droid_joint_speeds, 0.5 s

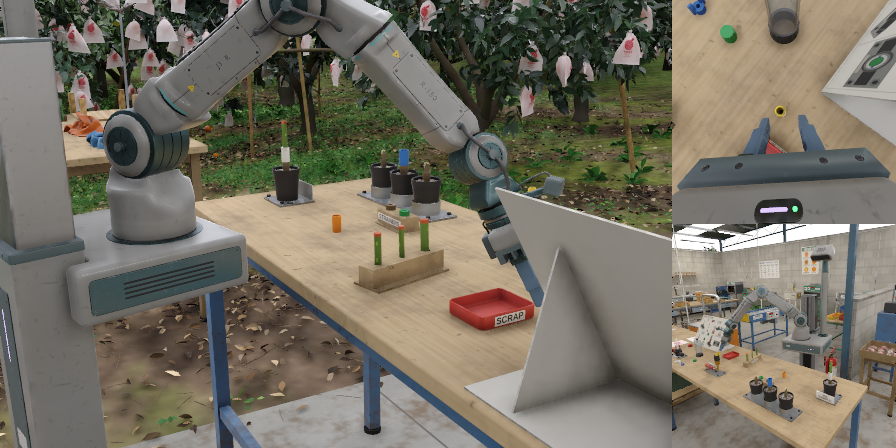R joints 68 48 17 93 -48 18 -136, 420 -553 64, 22 -40 -89, -87 -50 1, 40. Torso joints 546. Base. Camera -485 -1195 480, 60 75 -27, 78 -63 -2

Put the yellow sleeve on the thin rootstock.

[-0.04, 0.09, -0.04, -0.08, -0.02, -0.02, 0.02, 0.63, 0.000, 0.000, 0.000, 0.000]
